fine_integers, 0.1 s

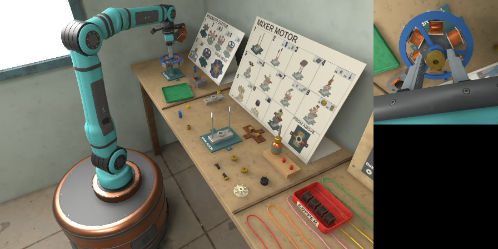R 358 523 138, 0 -1 -100, -17 99 -1, 38. Camera 545 -952 802, -7 78 -63, 100 3 -7
35810,52349,13774,-2667,31297,-87,3797

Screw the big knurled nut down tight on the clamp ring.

35863,52335,13779,-11636,29171,45,3797
